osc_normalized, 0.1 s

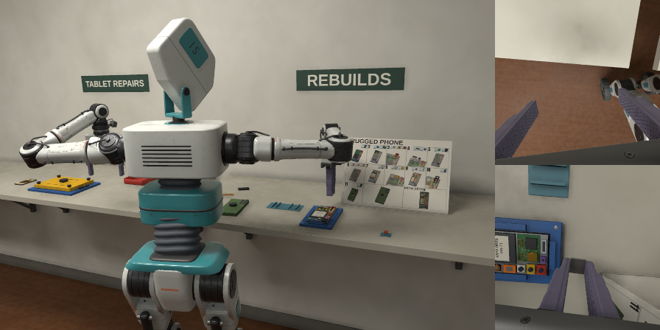R 416 -521 67, 0 0 -100, 96 -29 1, 23. L 270 409 179, 0 0 -100, 0 -100 0, 128. Base. Camera -1315 -501 616, 95 18 -24, 18 -98 -4

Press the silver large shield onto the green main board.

[0.000, 0.000, 0.000, 0.000, 0.000, 0.000, 0.76, 0.000, 0.000, 0.000, 0.000, 0.000, 0.000, -1.00, 0.000, 0.000, -0.008]
